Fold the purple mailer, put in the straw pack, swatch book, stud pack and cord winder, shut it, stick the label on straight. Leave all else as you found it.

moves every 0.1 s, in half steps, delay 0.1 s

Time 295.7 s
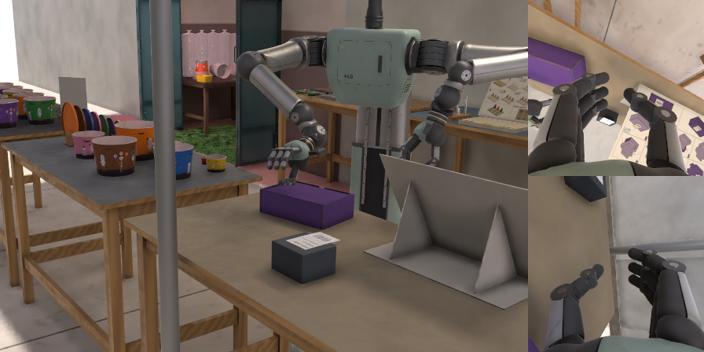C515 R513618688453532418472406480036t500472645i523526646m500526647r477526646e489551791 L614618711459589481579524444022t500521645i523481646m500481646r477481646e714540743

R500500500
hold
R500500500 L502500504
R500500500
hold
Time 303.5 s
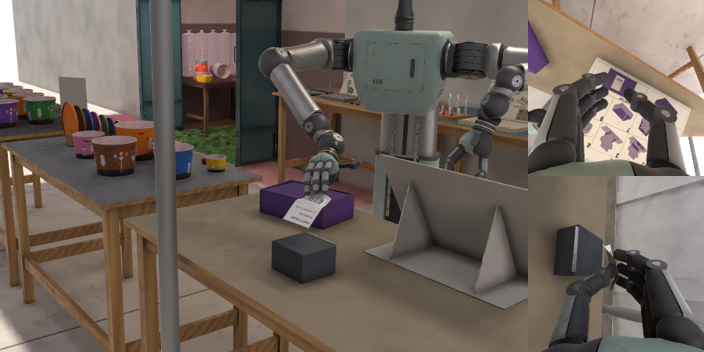C515 R534615633479532407479406472000t500493644i523506646m500507647r477504645e508545749 L637618673460589480581524447022t500521645i523481646m500481646r477481646e736540709

R479486544498462499500e437500562
R500492566500462500500e435514574
R521498581500464500500e438530584
R530500586498468499500e448532581
R522502557498480499500e471524551
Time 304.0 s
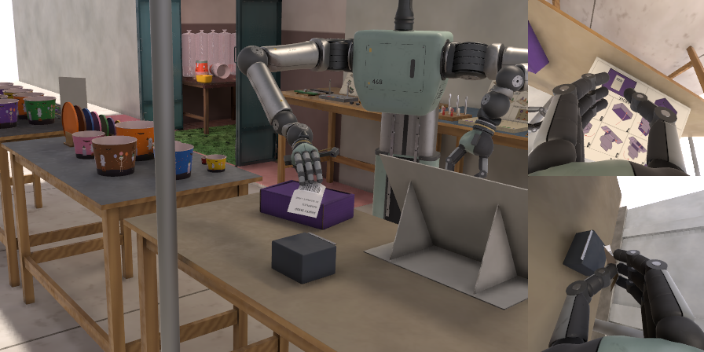C515 R533612648511532406489406467000t500493644i523506646m500507647r477504645e491545768 L637618673460589480581524447022t500521645i523481646m500481646r477481646e736541710

hold
hold
hold
hold
R499498504
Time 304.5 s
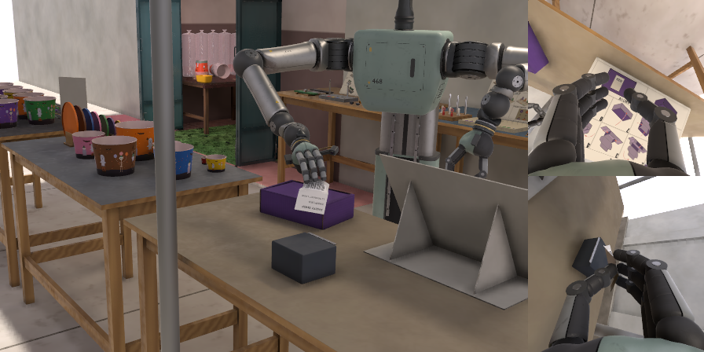C515 R535612652517531407491406467000t500493644i523506646m500507647r477504645e487548774 L637618673460589480581524447022t500521645i523481646m500481646r477481646e736540709

hold
R499498504
hold
hold
Rt500503499m500493497 B500500499
